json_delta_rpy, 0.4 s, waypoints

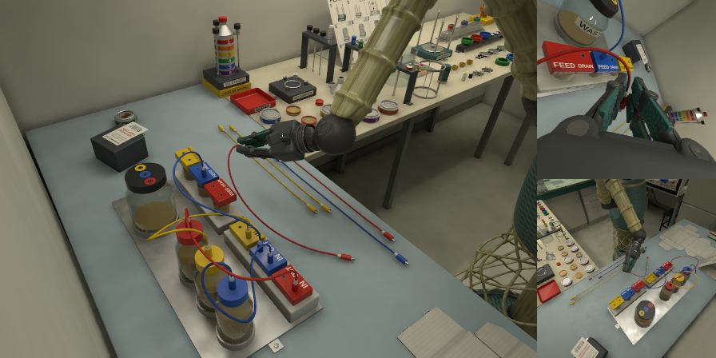R 875 -185 187, 75 -51 -43, -19 -78 59, 11. Camera 929 621 737, -10 -77 -63, -99 12 1

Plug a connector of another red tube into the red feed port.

{"arm": {"position": {"x": 16.0, "y": 32.8, "z": 19.6}, "rotation": {"roll": 9.4, "pitch": -19.2, "yaw": 14.0}, "grip": 0.00}}
